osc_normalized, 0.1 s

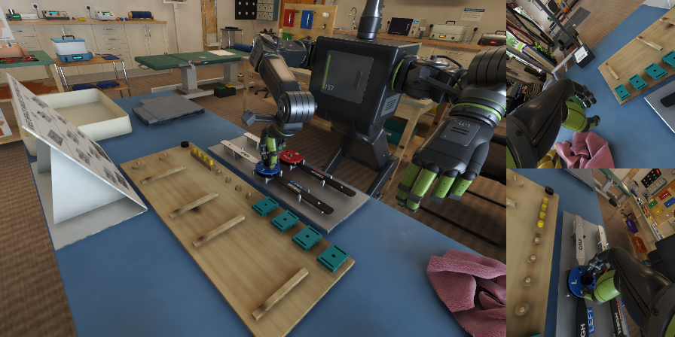R 452 28 65, -1 0 -100, -46 -89 0, 33, tips 15 23 124, 24 71 125, 6 70 125, -10 40 66, -21 39 60. L 479 392 180, 0 1 -100, -100 -1 0, 24, tips 15 -27 125, 24 -67 125, 6 -67 125, -10 -40 66, -21 -39 60. Base. Camera 906 457 440, -57 -62 -55, -76 65 4

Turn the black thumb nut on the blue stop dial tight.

[0.001, -0.003, 0.002, 0.000, 0.003, 0.330, 0.31, 0.000, 0.000, 0.000, 0.000, 0.000, 0.000, 0.000, 0.000, 0.000, 0.000, 0.000, 0.000, 0.000, 0.000, 0.000, 0.000, 0.000, 0.000, 0.000, 0.000, 0.000, 0.49, 0.000, 0.000, 0.000, 0.000, 0.000, 0.000, 0.000, 0.000, 0.000, 0.000, 0.000, 0.000, 0.000, 0.000, 0.000, 0.000, 0.000, 0.000]
